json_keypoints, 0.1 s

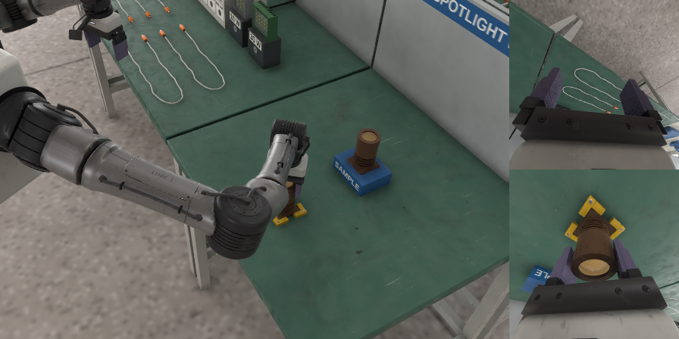R 444 -498 86, 0 0 -100, -41 91 0, 57. L 442 78 272, 0 0 -100, 0 100 0, 94. Base. Camera -301 -934 1062, 56 40 -73, 58 -81 0
{"right": {"points": [443.6, -498.1, 205.9, 459.8, -533.0, 85.9, 428.3, -462.4, 86.0]}, "left": {"points": [441.9, 77.5, 392.4, 441.8, 134.5, 272.4, 441.8, 20.5, 272.4]}, "base": [0.0, 0.0, 0.000]}

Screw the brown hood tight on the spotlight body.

{"right": {"points": [444.1, -498.7, 206.0, 442.3, -532.4, 86.0, 447.0, -464.8, 86.1]}, "left": {"points": [442.0, 77.5, 392.3, 442.0, 134.5, 272.3, 442.0, 20.5, 272.3]}}
